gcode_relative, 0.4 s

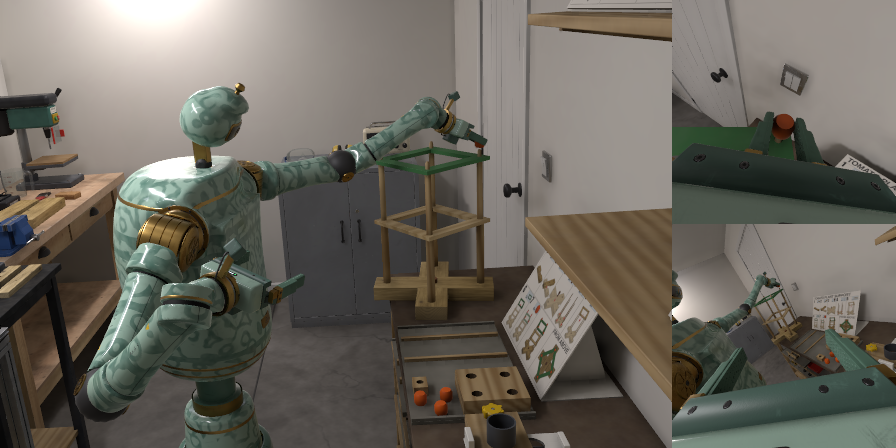R 285 -361 488, 36 93 -7, 90 -37 -23, 110. L 659 655 506, 72 49 -50, 55 -83 -2, 29. Base. Camera 625 -1446 911, -19 94 -30, 98 18 -7

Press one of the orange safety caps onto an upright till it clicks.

T2 G91 G1 X-23.9 Y-15.8 Z8.2 A0.0 B0.0 C0.0 S18.9
